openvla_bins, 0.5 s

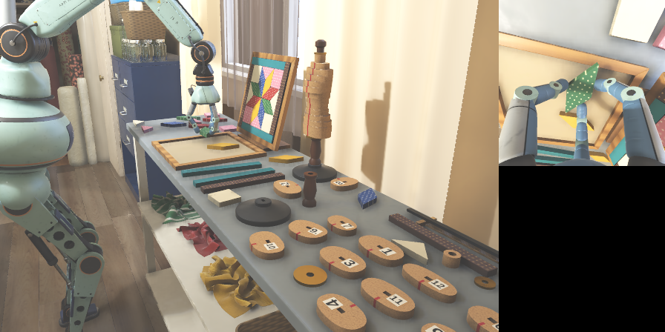R -144 -126 1400, 1 94 34, 99 -6 14, 44, tips 0 -32 146, 26 14 147, -25 14 147. Base. Camera 394, -1 -94 -33

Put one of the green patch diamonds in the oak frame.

131 144 102 127 141 133 53 128 128 128 128 128 128 128 128 128 128 128 128
